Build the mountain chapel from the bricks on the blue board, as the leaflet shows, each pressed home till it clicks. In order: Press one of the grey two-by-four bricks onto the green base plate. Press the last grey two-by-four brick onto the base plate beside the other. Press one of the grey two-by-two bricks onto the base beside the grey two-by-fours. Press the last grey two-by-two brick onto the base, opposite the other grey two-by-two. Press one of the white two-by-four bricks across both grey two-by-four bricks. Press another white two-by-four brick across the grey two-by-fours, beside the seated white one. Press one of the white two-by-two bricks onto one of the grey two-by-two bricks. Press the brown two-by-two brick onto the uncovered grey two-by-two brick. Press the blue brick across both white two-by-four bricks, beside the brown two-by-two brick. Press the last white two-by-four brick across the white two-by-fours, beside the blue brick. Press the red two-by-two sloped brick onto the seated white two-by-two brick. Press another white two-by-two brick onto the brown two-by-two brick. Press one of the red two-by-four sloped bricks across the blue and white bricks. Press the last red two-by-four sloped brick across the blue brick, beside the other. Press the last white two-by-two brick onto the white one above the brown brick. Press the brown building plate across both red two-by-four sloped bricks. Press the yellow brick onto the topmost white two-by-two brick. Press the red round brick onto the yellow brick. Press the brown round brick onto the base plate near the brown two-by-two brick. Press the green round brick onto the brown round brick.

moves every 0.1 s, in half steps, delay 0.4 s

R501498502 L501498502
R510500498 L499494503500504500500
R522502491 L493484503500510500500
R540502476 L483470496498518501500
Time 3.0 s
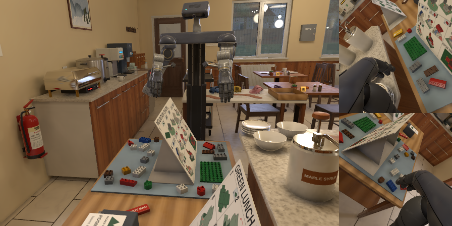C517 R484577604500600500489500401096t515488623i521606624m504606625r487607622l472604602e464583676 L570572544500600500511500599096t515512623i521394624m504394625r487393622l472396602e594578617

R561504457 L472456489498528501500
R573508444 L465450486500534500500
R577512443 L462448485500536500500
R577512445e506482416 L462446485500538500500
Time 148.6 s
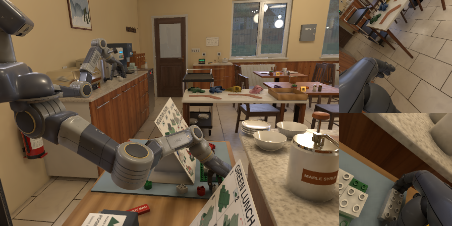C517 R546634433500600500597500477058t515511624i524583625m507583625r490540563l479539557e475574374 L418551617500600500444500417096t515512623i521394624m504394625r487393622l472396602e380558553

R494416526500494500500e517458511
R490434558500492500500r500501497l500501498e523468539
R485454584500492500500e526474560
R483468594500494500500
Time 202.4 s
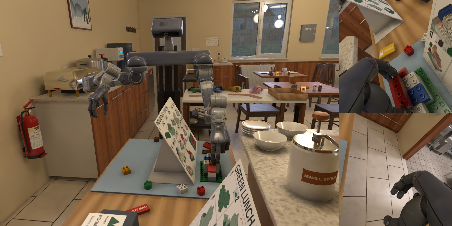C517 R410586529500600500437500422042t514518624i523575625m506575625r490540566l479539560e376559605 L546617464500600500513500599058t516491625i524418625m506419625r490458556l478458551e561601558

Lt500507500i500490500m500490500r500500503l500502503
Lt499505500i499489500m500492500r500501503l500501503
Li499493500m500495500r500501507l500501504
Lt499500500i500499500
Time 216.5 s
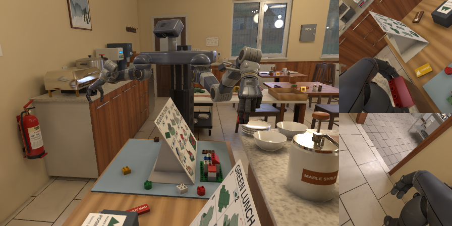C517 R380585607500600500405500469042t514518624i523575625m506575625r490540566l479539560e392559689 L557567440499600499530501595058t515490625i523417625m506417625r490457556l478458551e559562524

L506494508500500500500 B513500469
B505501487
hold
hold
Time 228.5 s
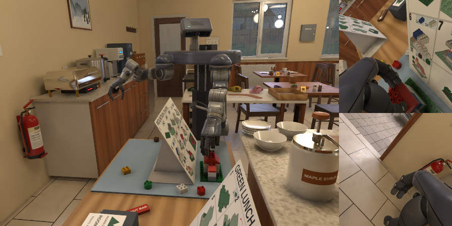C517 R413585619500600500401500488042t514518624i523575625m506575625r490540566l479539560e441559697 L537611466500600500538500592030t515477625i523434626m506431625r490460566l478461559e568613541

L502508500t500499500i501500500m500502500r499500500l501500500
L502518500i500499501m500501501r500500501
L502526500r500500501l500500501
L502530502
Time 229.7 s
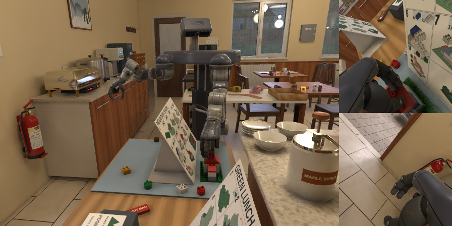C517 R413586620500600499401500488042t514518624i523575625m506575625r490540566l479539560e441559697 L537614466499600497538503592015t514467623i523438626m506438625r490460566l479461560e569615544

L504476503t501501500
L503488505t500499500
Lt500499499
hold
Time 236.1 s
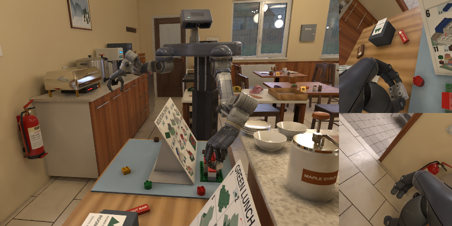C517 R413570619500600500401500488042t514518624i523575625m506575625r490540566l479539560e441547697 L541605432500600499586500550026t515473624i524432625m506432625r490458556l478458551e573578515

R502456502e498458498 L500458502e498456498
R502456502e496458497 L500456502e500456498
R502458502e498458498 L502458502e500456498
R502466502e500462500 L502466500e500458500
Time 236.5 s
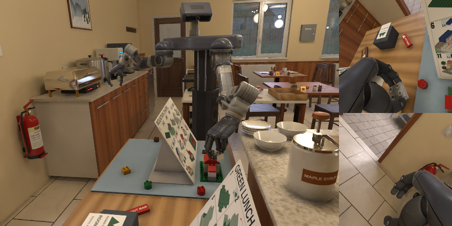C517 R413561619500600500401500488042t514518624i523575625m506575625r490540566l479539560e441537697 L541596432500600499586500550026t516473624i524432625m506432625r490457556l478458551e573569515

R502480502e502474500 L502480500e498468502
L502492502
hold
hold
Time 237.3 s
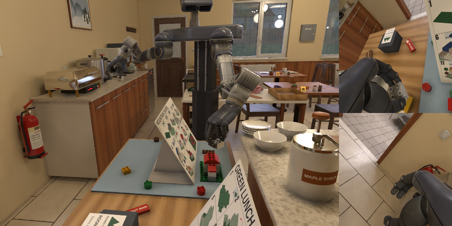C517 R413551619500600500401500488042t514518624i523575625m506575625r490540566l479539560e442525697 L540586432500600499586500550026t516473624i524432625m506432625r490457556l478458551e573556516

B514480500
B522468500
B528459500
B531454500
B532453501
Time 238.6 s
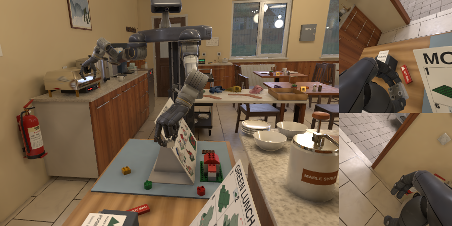C517 R369551623501600500401501488042t514518624i523575625m506575625r490540566l479539560e399525701 L497585436501600499586500550026t516473624i524432625m506432625r490457556l478458551e531556519

hold
hold
hold
hold
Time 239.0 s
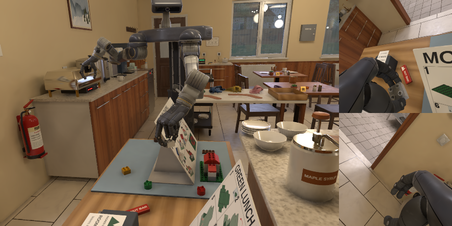C517 R370550623500600500401500488042t514518624i523575625m506575625r490540566l479539560e398525701 L498585436500600499586501551026t516473624i524432625m506432625r490457556l478458551e530556520

hold
hold
L515500508500502500500
L531504519500506500500
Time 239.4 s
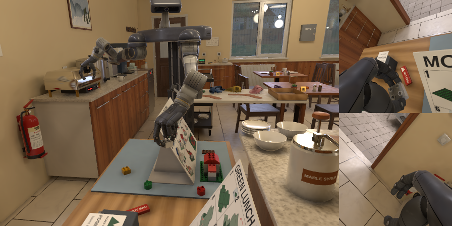C517 R369551623501600500401501488042t514518624i523575625m506575625r490540566l479539560e397525701 L496585436500600499586500550026t516473624i524432625m506432625r490457556l478458551e529556520

L555512535502516502500
L573520546504524503500
L578528553504526501500
L574538559504528501500
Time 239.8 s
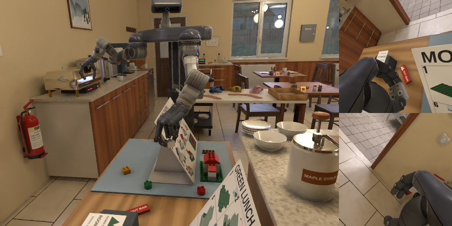C517 R369550622500600500401500488042t514518624i523575625m506575625r490540566l479539560e397525701 L499586437500600499587500549026t516473624i524432625m506432625r490457556l478458551e530556520

L570546558506530501500
L570548554506530501500
L570546556506528501500
L569542562508528501500
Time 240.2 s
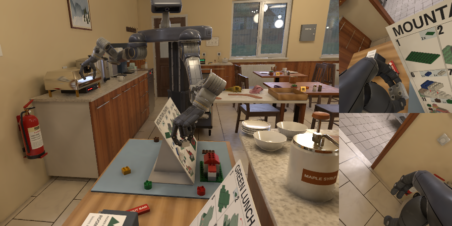C517 R369550623500600500401500488042t514518624i523575625m506575625r490540566l479539560e397525701 L516593449499600502595500531026t516473624i524432625m506432625r490457556l478458551e538563526

L564536567508528499500
L560530569508528499500
L549524561508524499500
L538518551506518499500
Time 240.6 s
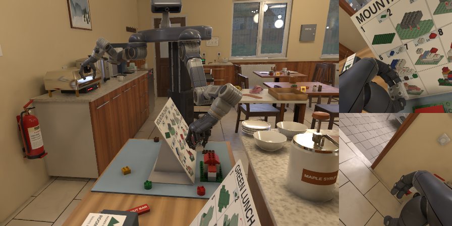C517 R369550622500600500401500488042t514518624i523575625m506575625r490540566l479539560e397525701 L529602460499600506599500512026t516473624i524432625m506432625r490457556l478458551e544565529

L527514535504512501500
L515508521502508500500
L506504511t502469488m500515494
hold
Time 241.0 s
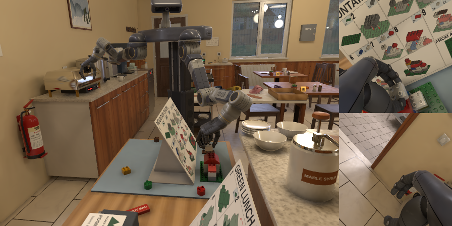C517 R369550623500600500401500488042t514518624i523575625m506575625r490540566l479539560e397525701 L542609475501599511600500491026t516473624i524432625m506432625r490457556l478458551e550569535

hold
hold
hold
L500498502
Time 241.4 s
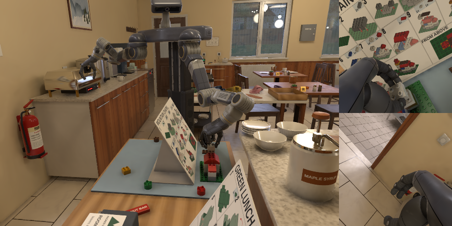C517 R369550622500600500401500488042t514518624i523575625m506575625r490540566l479539560e397525701 L544610478501599512599500487026t515473624i524432625m507432625r490457556l478458551e550570536

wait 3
L500504502500498500500
L500510500500496500500
L502514500500496500500
L502518500
L500520500t504469488
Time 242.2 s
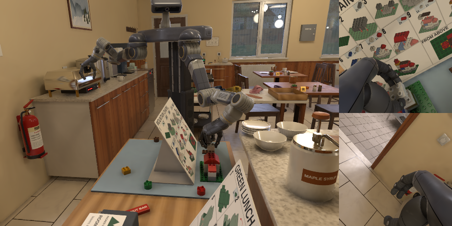C517 R369550622500600500401500488042t514518624i523575625m506575625r490540566l479539560e397525701 L544610478501599512599500488026t515473624i524432625m507432625r490457556l478458551e550570536

L500516500
L502510500
L502506500
L500504502
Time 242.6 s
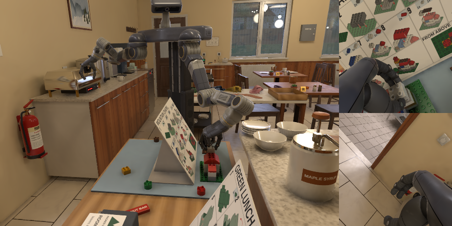C517 R369550623500600500401500488042t514518624i523575625m506575625r490540566l479539560e397525701 L544613478501599512599500490026t515473624i524432625m507432625r490457556l478458551e550570537

L500504502
L500508502
L500516502
L502522502
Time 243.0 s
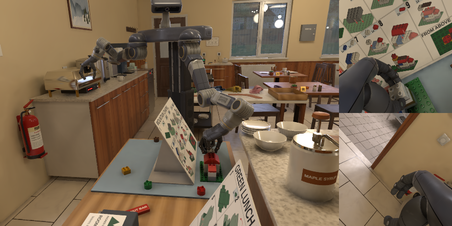C517 R369550622500600500401500488042t514518624i523575625m506575625r490540566l479539560e397525701 L544616477501599512599500490026t515473624i524432625m507432625r490457556l478458551e550570537

L502522502
L500522502
hold
L502520502
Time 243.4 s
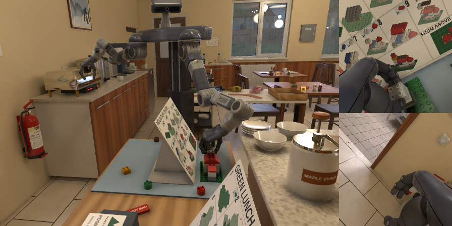C517 R369550623500600500401500488042t514518624i523575625m506575625r490540566l479539560e397525701 L544618477501599512599500490026t515473624i524433625m507432625r490457556l478458551e550570537

hold
hold
L502512502
L502506502t502476492i498512497m499511496
L502504502t501492498i499504499m499504499
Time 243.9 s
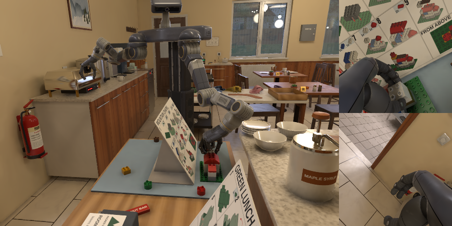C517 R369551623500600500401500488042t514518624i523575625m506575625r490540566l479539560e397525701 L544618477501599512599500490025t516473624i524433625m507433625r490457556l478458551e550570536

L502502502t500501500i500499500m500499500
Lt500502500i500498500m500498500
L502500502t500503500i500497500m501497500
L502488502t500503500i500496500m500496500
L502472502t500507500i500494500m500494500r500502503l500502503
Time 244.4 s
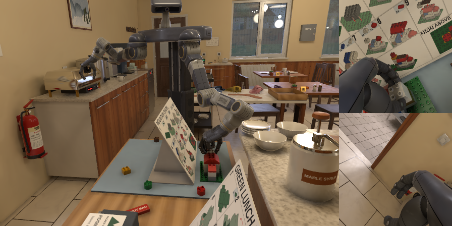C517 R369550622500600500401500488042t514518624i523575625m506575625r490540566l479539560e397525701 L544618477501599512599500490027t516474624i523432625m507432625r490457556l478458551e550570537

L502460502t500505500i500496500m499496500r500501503l500501503
L500458502r500502506l501502506
L500466502l501501503
L500478502l501502504
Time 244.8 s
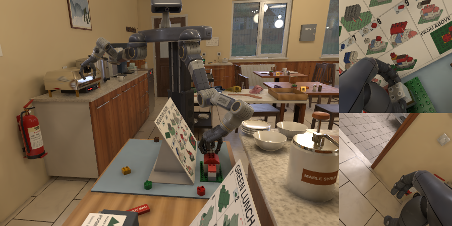C517 R369550622500600500401500488042t514518624i523575625m506575625r490540566l479539560e397525701 L544617477501599512599500490033t515477624i524429625m508429625r490457556l478458551e550570537

Lr500500502
Lr500500502l500501502
Lr500500502l500500502
L502498502r500500502
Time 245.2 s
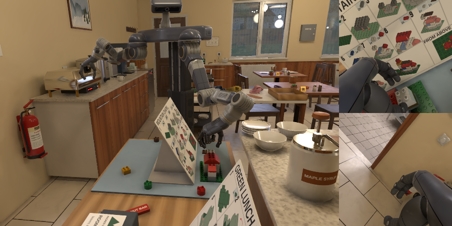C517 R369550623500600500401500488042t514518624i523575625m506575625r490540566l479539560e397525701 L544609478501599512599500490042t515482624i524425625m507425625r490459562l478460556e550570536

hold
Lt500503501i500495501m499504498
Lt499512502i497485502m498519487
Lt500522501i496479501m499527471
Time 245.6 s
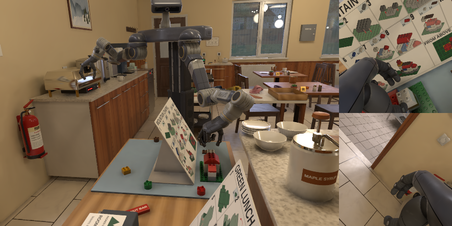C517 R369550622500600500401500488042t514518624i523575625m506575625r490540566l479539560e397525701 L544608478501599512599500490042t515482624i524425625m507425625r490459565l478461559e550570536

Lt500524499i494476498m501525457
Lt501519497i494484496
Lt500510497m501505483
Lm500502493
Lm500500495
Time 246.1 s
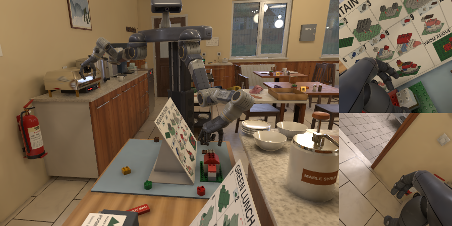C517 R369550622500600500401500488042t514518624i523575625m506575625r490540566l479539560e397525701 L544608478501599512599500490056t515498626i520407627m505449604r490459565l478461560e550570536

hold
Lt500494502i500505502
L501500506500506500500t500485502i500516500
L502502512498512500500t500484499i499517497
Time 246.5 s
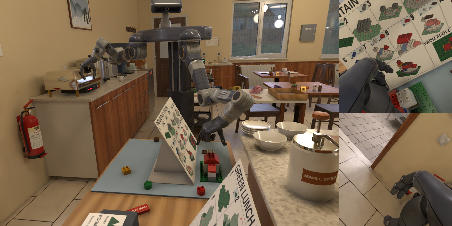C517 R369550623500600500401500488042t514518624i523575625m506575625r490540566l479539560e397525701 L544608478501599512599500490071t515512623i515395624m506457578r490459565l478461560e550570536

L503506521498522500500i500512495e522500512
L503508531498532500500t500493493i500511485e545498520
L506510535498536502500t501490487i501511486e551494523
L506512537497538504500t501490485i501509489e547492520
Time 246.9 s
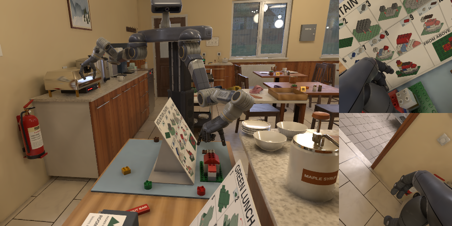C517 R369550622500600500401500488042t514518624i523575625m506575625r490540566l479539560e397525701 L544608478501599512599500488063t515506625i515401625m506457574r490459565l478461560e550570536

L504512537498538502500t500495491i501503496e544490517
L504512537498538502500t500496494e538488516
L504512537498538502500t499500500i500502499e534488514
L504514535498538502500t500496500i501505499m500500498r500500499l501499499e530488513
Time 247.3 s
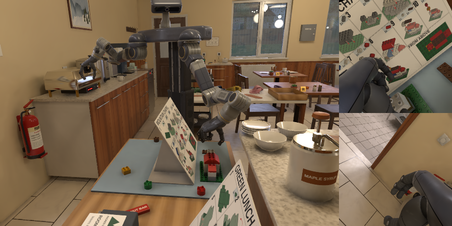C517 R369550623500600500401500488042t514518624i523575625m506575625r490540566l479539560e397525701 L545610485504599510593500463034t516488615i516423610m506457574r490459565l478461560e560569541

L504514535499536504500t500498499i500501500m499500500r500500501l501500500e527490510
L504514535499536504500t501495498i500502500m500500499r500501500l500500499e523490510
L504514535498538502500t500500499i499497501m500500501r500500501l500500501e520492511
L504514535498538502500t500501500e518492511
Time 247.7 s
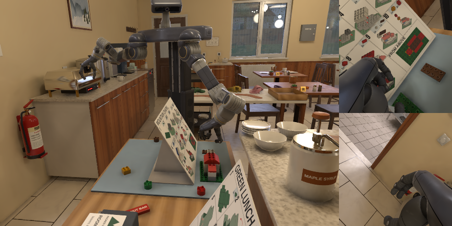C517 R369550622500600500401500488042t514518624i523575625m506575625r490540566l479539560e397525701 L546613492505600506580499441028t516484607i516425607m506457574r490459565l478461560e567567544

L504516535500538502500e516494511
L504516535499538504500i500499500e517490509
L505516533499538504500e523482506
L505516533500538502500e528474501
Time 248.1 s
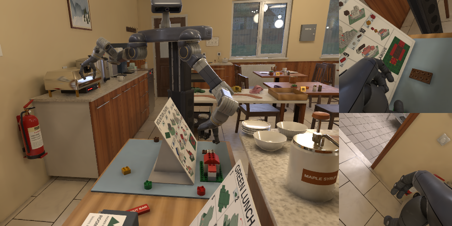C517 R369550622500600500401500488042t514518624i523575625m506575625r490540566l479539560e397525701 L546617500505600503557499418024t516481607i516426608m506457574r490460566l479461559e573565547

L505518533500538502500e529472499
L505518533499538504500e527468494
L503520529499536504500e522464487
L504524525500536502500e517464481
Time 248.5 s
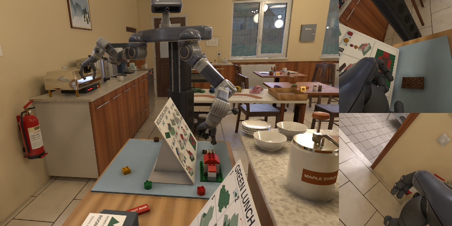C517 R369550623500600500401500488042t514518624i523575625m506575625r490540566l479539560e397525701 L547620507504600501530500405026t516482607i516425608m506456574r490459566l479461560e578561549

L503526517502532502500e508468475
L500522510502526502500e502474474
L501516504500518502500e500478478
L502510502500512502500e500484486
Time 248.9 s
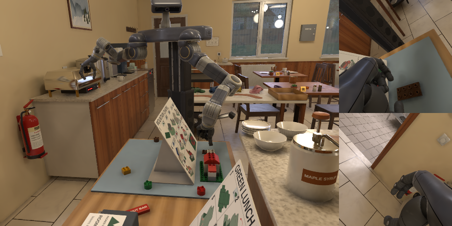C517 R369550623500600500401500488042t514518624i523575625m506575625r490540566l479539560e397525701 L548625514502600499502499400026t516482607i516425608m506456574r490459566l479461560e583554547

Le499492492
hold
hold
L502520502
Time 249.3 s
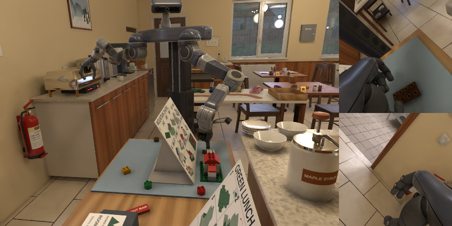C517 R369550622500600500401500488042t514518624i523575625m506575625r490540566l479539560e397525701 L548629515501600500485500401026t516482607i516425608m506456574r490459566l479461560e584550543

L504542503
L503540505
L502528502
L500518502
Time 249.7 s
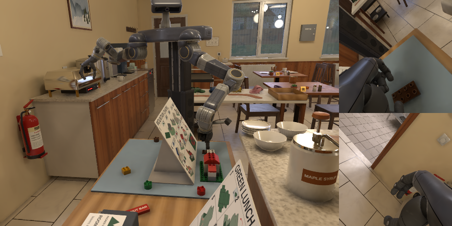C517 R369550623500600500401500488042t514518624i523575625m506575625r490540566l479539560e397525701 L548630515500600500483500402026t516482607i516425608m506456574r490459566l479461560e583549542

L500510502
L502504500
hold
hold
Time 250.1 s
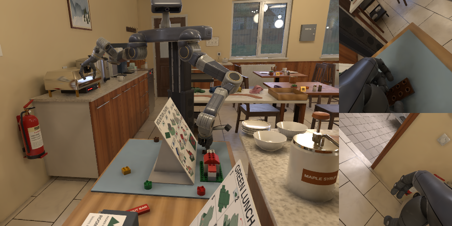C517 R369550622500600500401500488042t514518624i523575625m506575625r490540566l479539560e397525701 L548638516500600500483500402026t516482607i516425608m506456574r490459566l479461560e581552542

Lt501496500i501504501
Lt501495500
Li501505500
Li500505500
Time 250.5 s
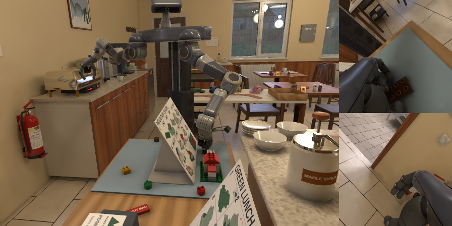C517 R369550623500600500401500488042t514518624i523575625m506575625r490540566l479539560e397525701 L548639516500600500483500402026t516482607i516425607m506456574r490459566l479461560e580553541

Li500505500
Li500505500
Lt500497500
Li500505500
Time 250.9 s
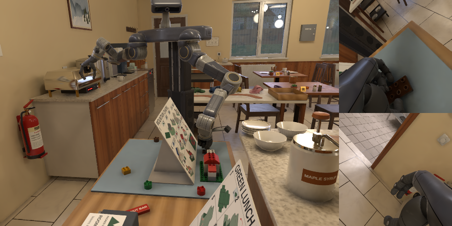C517 R369550623500600500401500488042t514518624i523575625m506575625r490540566l479539560e397525701 L548639516500600500483500401020t517477607i517428608m506456574r490459566l479461560e580553542

Lt500499500i500500501
Lt500499499i500502499m500500499r500500499l500500499
Lt500497498i500503498m500500497r500500497l501500497
hold
Li501504499m500500497r500500497l501500497
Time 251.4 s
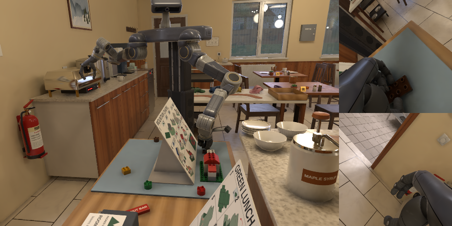C517 R369550623500600500401500488042t514518624i523575625m506575625r490540566l479539560e397525701 L548639516500600500483500402017t517476607i517432608m506456574r490459566l479461560e580553541

Lm500500497r500500497l500500497
Lm500500497
Lm500500497r500500497l500500498
L502492502m500500497r500500497l500499498
L502486502
